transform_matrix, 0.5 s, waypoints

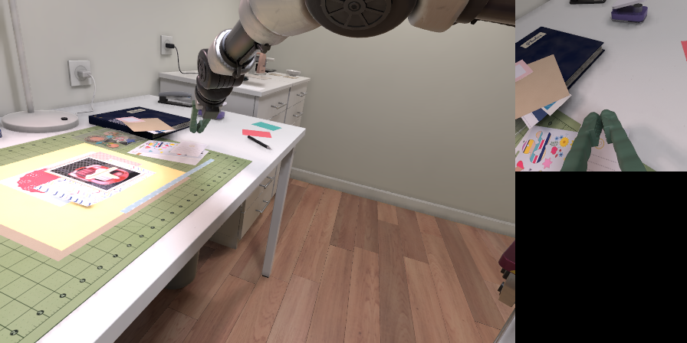R 189 -814 809, -21 -71 -67, -96 29 0, 0. Camera 566 -112 1036, -61 -69 -39, -78 61 13
matrix: -0.193 -0.958 -0.213 0.189 -0.639 0.287 -0.714 -0.814 0.745 -0.002 -0.667 0.809; gripper: 0.000

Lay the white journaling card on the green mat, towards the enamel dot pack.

matrix: -0.192 -0.958 -0.214 0.186 -0.639 0.287 -0.714 -0.834 0.745 0.000 -0.667 0.787
